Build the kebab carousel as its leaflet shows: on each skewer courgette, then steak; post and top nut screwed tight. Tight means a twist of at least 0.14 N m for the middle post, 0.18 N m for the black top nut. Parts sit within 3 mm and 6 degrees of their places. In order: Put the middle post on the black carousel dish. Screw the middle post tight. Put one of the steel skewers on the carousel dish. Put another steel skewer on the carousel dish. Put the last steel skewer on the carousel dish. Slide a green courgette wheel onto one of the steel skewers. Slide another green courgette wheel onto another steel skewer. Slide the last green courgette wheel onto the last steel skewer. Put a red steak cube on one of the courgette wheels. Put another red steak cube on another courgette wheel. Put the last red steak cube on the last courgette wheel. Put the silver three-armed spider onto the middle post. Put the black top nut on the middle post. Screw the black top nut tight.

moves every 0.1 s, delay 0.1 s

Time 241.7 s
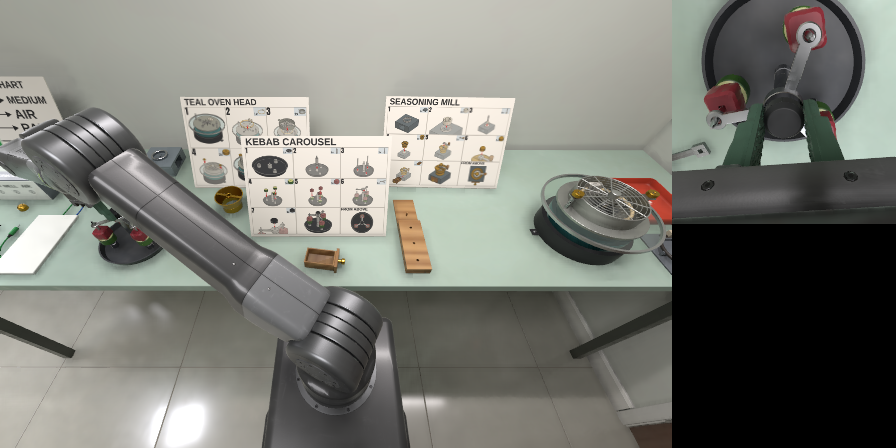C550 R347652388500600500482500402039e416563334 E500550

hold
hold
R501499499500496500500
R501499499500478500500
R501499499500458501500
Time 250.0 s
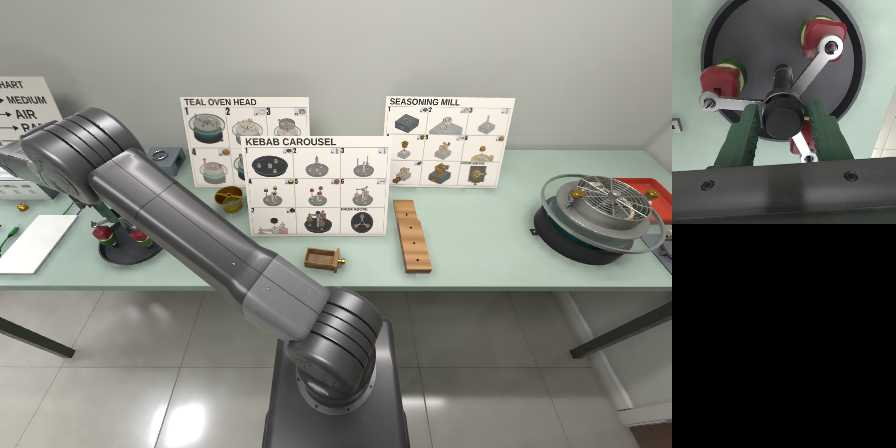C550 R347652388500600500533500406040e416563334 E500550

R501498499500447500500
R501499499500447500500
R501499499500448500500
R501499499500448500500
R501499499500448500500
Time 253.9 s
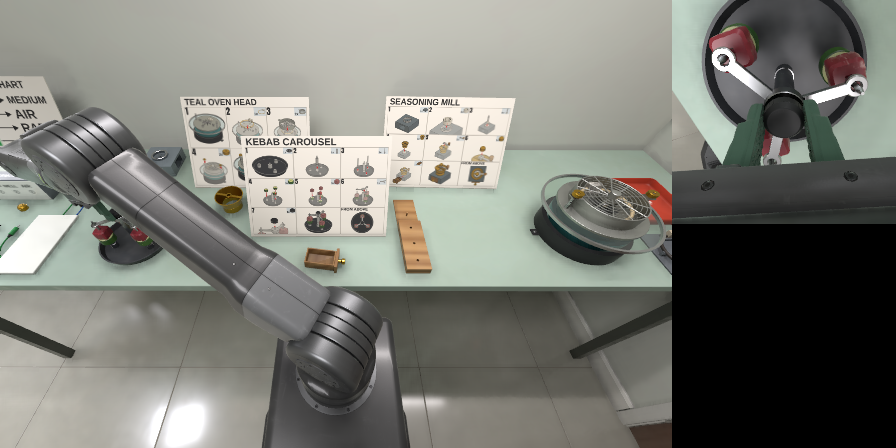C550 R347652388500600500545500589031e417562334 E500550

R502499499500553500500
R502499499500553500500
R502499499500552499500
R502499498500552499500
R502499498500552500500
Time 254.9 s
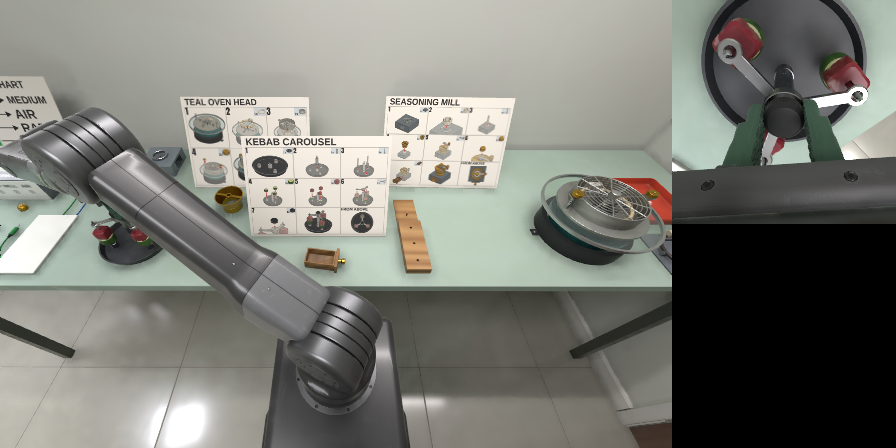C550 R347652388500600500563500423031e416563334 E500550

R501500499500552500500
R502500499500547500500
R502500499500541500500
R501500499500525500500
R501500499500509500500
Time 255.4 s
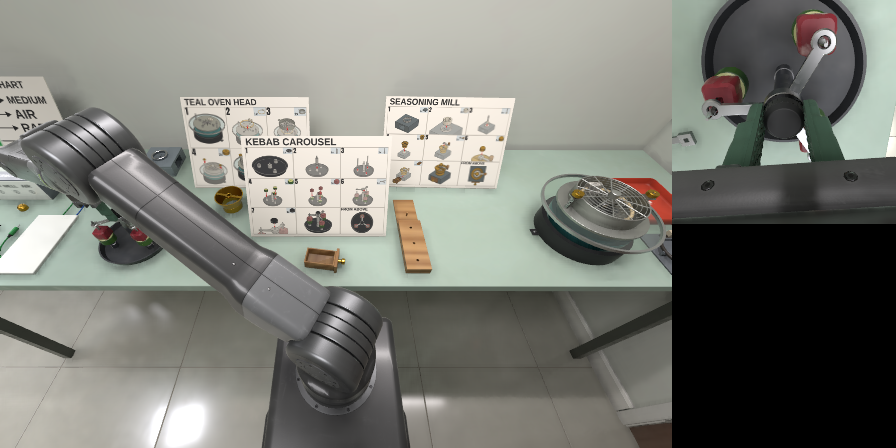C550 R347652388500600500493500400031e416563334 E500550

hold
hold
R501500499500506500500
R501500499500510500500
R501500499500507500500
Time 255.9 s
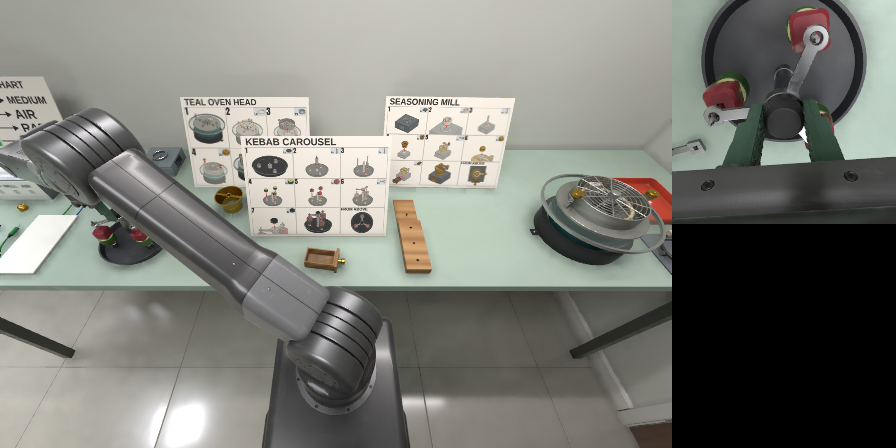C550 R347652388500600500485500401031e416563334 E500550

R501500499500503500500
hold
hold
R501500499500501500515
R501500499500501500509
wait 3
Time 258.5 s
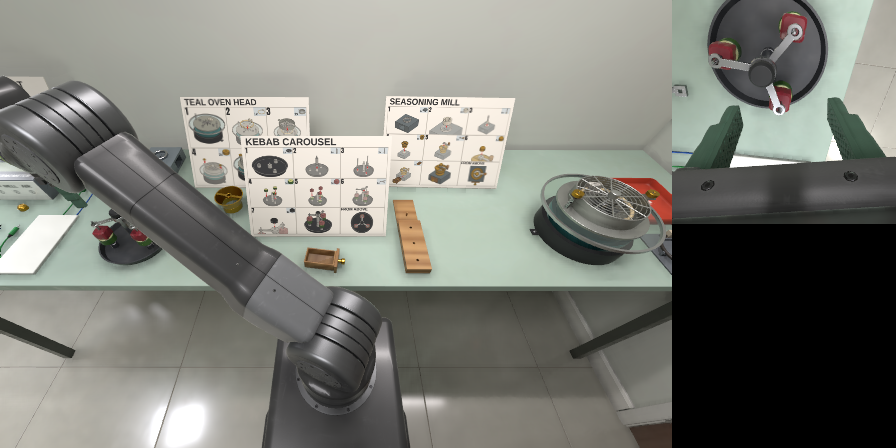C550 R347626381500600500524500403070e422551327 E500550

hold
R501499499
hold
hold
hold
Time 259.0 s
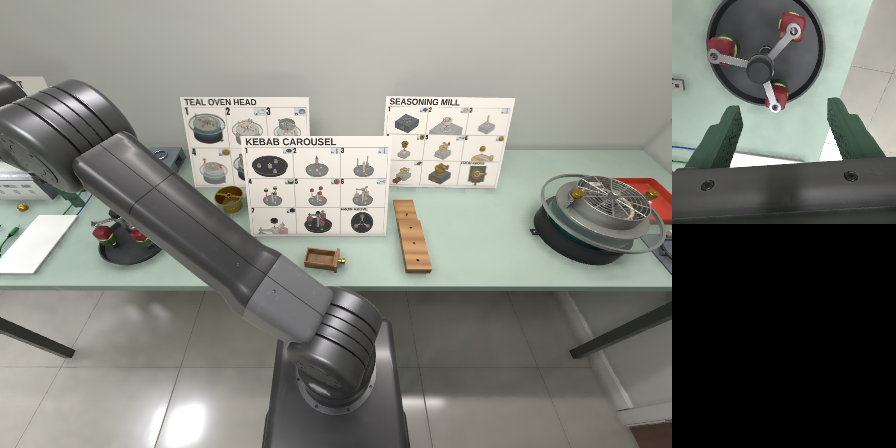C550 R347625380500600500525500403070e422551327 E500550

hold
hold
hold
hold
hold
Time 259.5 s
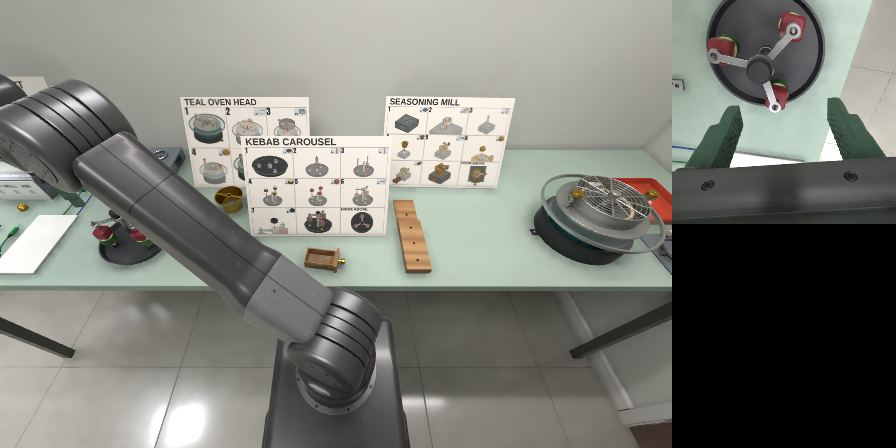C550 R347625380500600500525500403070e422551327 E500550

done
